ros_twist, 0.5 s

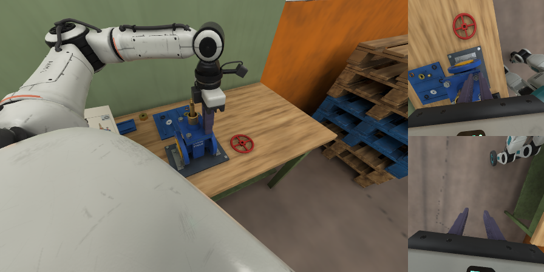R 382 -588 1128, 0 0 -100, 40 92 0, 45. L 397 260 986, 1 0 -100, -53 -84 -1, 16. Base. Head 40 49. Camera 130 51 1330, 50 43 -75, 64 -76 0

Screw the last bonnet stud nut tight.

right_twist: {linear: {x: 0.000, y: 0.000, z: 0.000}, angular: {x: 0.00, y: 0.00, z: 0.00}}
right_gripper: {position: 0.045}
left_twist: {linear: {x: 0.000, y: -0.001, z: 0.000}, angular: {x: -0.01, y: 0.01, z: 0.15}}
left_gripper: {position: 0.031}
cmd_vel: {linear: {x: 0.000, y: 0.000}, angular: {z: 0.000}}
head: {pan: 0.00, tilt: 0.00}
